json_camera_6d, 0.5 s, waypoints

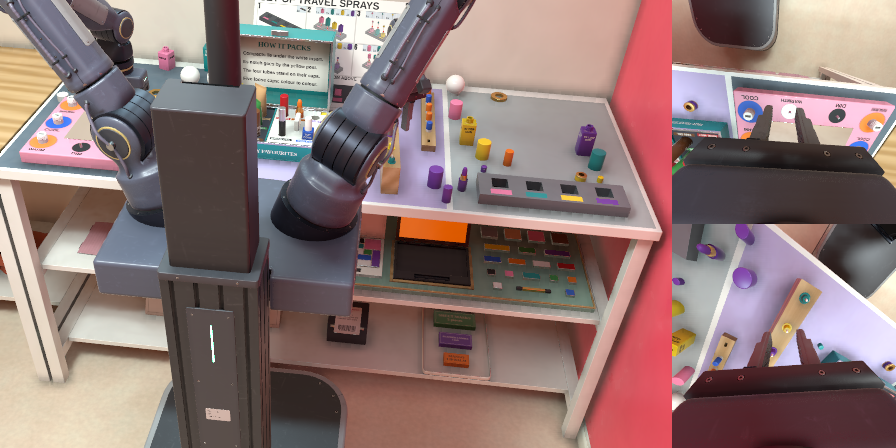R 141 -223 1681, -5 79 61, -85 29 -43, 35. L -466 -228 1622, -4 79 61, -100 -8 4, 32. Base. Camera 1749, 5 -79 -61
{"right": {"position": [0.141, -0.223, 1.681], "rotation": [0.518, 0.540, -0.664, -0.854, 0.285, -0.434], "gripper": 0.035}, "left": {"position": [-0.466, -0.228, 1.622], "rotation": [-0.082, 0.601, -0.795, -0.996, -0.083, 0.039], "gripper": 0.032}, "base": [0.000, 0.000, 0.000]}

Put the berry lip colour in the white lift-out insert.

{"right": {"position": [0.303, -0.158, 1.671], "rotation": [0.759, 0.422, -0.496, -0.649, 0.436, -0.623], "gripper": 0.035}, "left": {"position": [-0.466, -0.229, 1.622], "rotation": [-0.082, 0.602, -0.795, -0.996, -0.084, 0.039], "gripper": 0.032}, "base": [0.000, 0.000, 0.000]}
